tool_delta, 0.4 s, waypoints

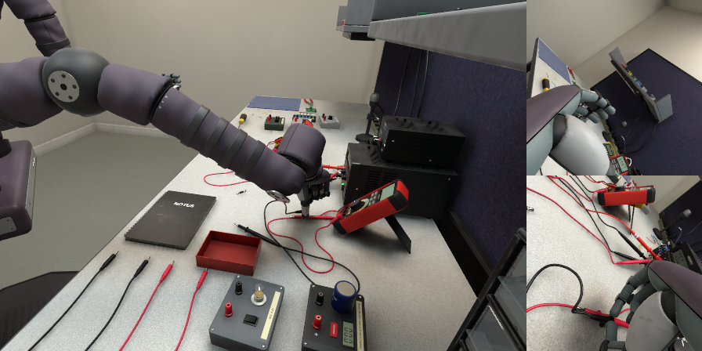R 126 415 582, 15 99 -1, 28 -3 96, 0, tips 16 30 122, 17 52 123, 7 36 66, -9 36 58, -23 35 53. L -318 176 954, 94 -12 -31, -30 6 -95, 114, tips 15 24 137, 21 -109 141, 4 -109 141, -13 -110 136, -28 -111 118. Camera 1206, 2 47 88, 100 -3 0

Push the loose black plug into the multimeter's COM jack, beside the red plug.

R486504467490484524500t502522489i504479486m500500500r500500500l500500500 L500500500500500500500
